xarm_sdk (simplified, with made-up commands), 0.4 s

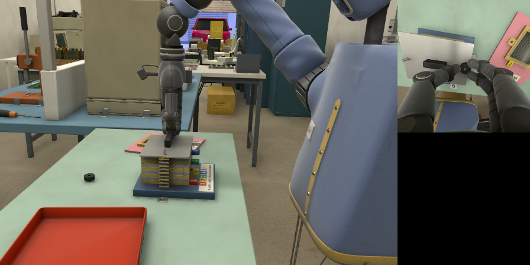R 520 -51 122, 1 0 -100, 5 -100 0, 13, tips 0 -18 175, 15 17 177, -15 18 177. Base. Camera 455 829 379, -1 -96 -29, -100 0 3
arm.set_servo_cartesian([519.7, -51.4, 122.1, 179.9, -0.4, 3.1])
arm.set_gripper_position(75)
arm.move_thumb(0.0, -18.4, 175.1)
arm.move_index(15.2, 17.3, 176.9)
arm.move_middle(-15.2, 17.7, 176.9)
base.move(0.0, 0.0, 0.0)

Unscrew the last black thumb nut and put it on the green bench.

arm.set_servo_cartesian([516.3, -53.0, 122.1, 179.8, -0.3, 48.8])
arm.set_gripper_position(3)
arm.move_thumb(0.0, -4.6, 169.4)
arm.move_index(15.2, 9.6, 174.1)
arm.move_middle(-15.2, 8.6, 173.4)
